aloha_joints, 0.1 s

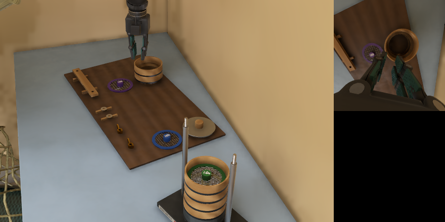R joints 119 -4 51 91 -53 -55 -6, 678 219 140, -1 0 -100, 98 -20 -1, 24. Torso joints 603. Base. Camera 693 -1276 942, 5 81 -58, 100 -6 0
[2.079, -0.069, 0.898, 1.587, -0.932, -0.960, -0.109, 0.22, 0.603, 0.000, 0.000, 0.000]

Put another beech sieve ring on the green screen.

[2.060, -0.124, 0.910, 1.552, -0.931, -0.957, -0.079, 0.22, 0.602, 0.000, 0.000, 0.000]
